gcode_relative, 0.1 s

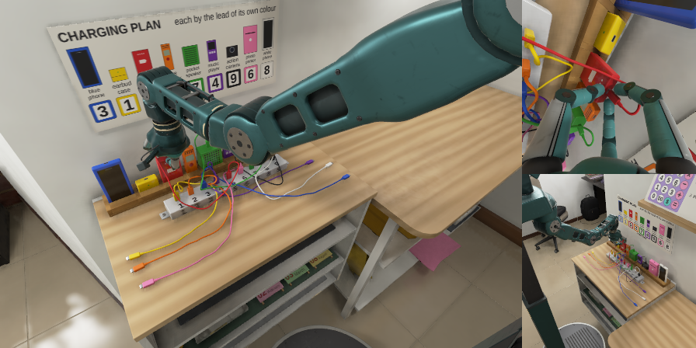R 655 160 119, 60 2 -80, 80 0 60, 18, tips 0 -17 152, 15 9 153, -15 9 153. Base. Camera 10 283 592, 61 -42 -67, -55 -83 1

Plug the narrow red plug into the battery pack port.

G91 G1 X0.0 Y0.0 Z0.0 A0.0 B0.0 C0.0 S18.6
